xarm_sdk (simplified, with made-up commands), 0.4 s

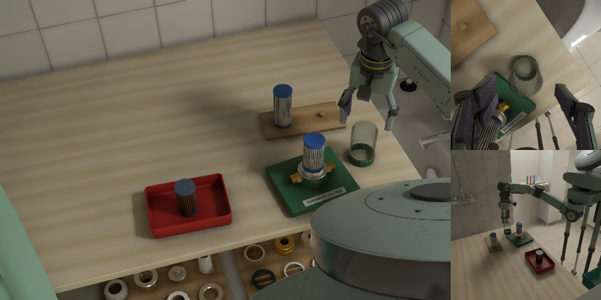R 688 -251 124, 0 1 -100, -68 -73 0, 80. Camera -120 273 1021, 67 -17 -72, -31 -95 -6
arm.set_servo_cartesian([687.7, -250.5, 123.9, -179.7, 0.4, -43.2])
arm.set_gripper_position(567)

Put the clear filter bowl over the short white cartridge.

arm.set_servo_cartesian([687.2, -249.5, 115.8, -179.8, 0.0, -43.2])
